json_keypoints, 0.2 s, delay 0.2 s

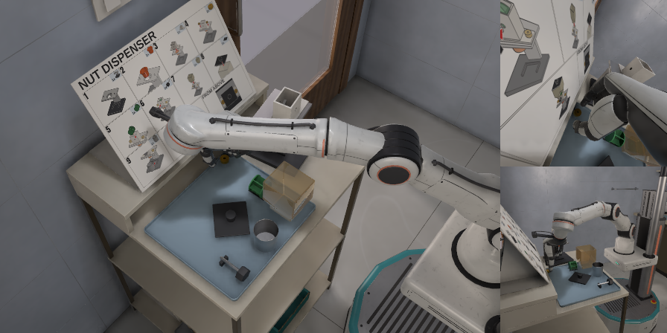R 714 256 55, 10 0 -99, 1 -100 0, 21, tips 21 38 177, 24 102 179, 2 58 101, -16 57 94, -31 55 85. Camera 114 838 1138, 38 -45 -81, -76 -65 0
{"arm": {"points": [701.4, 255.4, 174.8, 713.5, 276.2, 55.5, 714.1, 235.2, 55.5], "thumb": [21.1, 37.7, 176.7], "index": [24.5, 102.1, 179.3], "middle": [1.9, 58.0, 100.8], "ring": [-15.7, 57.2, 93.9], "little": [-30.6, 55.4, 84.7]}}

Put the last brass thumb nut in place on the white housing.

{"arm": {"thumb": [21.3, 37.6, 176.8], "index": [29.1, 103.9, 179.1], "middle": [-2.3, 58.0, 103.8], "ring": [-15.9, 57.6, 93.8], "little": [-29.7, 55.1, 84.6]}}
